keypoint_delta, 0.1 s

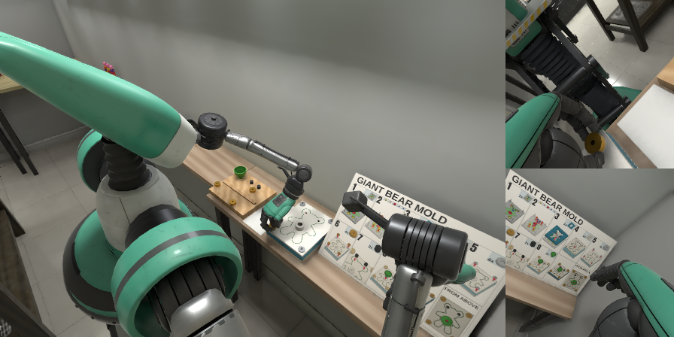R 250 441 258, 0 100 0, 83 0 55, 96, tips 15 -12 123, 21 106 124, 4 106 125, -13 107 122, -28 104 102. L 47 743 662, 0 100 0, 88 0 48, 21, tips 15 -28 124, 24 -65 125, 6 -63 124, -10 -43 56, -22 -42 51. Base. Camera 810, -2 60 80, 100 3 0

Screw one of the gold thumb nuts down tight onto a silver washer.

R499500500 L499500501494500517508501487t500500500i500498500m500498500r500501501l500501501
